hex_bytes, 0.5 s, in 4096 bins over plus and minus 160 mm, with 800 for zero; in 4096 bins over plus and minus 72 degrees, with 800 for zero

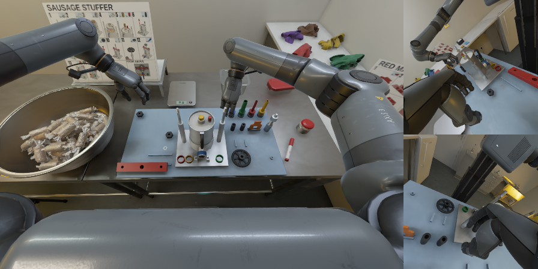R 128 494 434, 0 100 0, -36 0 -93, 34, tips 17 21 123, 26 72 125, 6 72 125, -13 41 66. L -262 420 425, 0 100 -1, -99 0 16, 50, tips 17 -13 124, 27 -80 125, 6 -80 124, -13 -40 66. Base. Head 0 58. Camera 654, 0 85 52, 100 0 0

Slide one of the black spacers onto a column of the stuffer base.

99D7C1B487FE80E8C8A4180080080080080080080080080080080080080080080080080080079A800800800800800800800800800800800800800800800800800
